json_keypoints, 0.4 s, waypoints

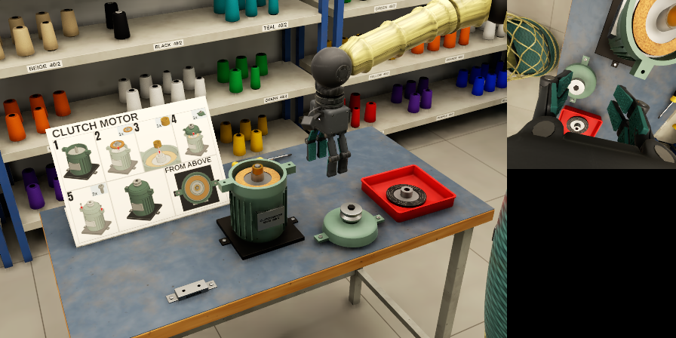R 639 -114 209, 1 0 -100, 94 -34 0, 72. Base. Camera -16 837 882, 59 -63 -52, -74 -67 -3
{"arm": {"points": [637.8, -114.1, 329.4, 595.2, -97.9, 209.2, 681.9, -129.6, 209.6]}, "base": [0.0, 0.0, 0.000]}

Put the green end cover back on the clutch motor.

{"arm": {"points": [592.2, -151.6, 266.8, 548.5, -135.6, 146.9, 635.2, -167.3, 146.6]}}
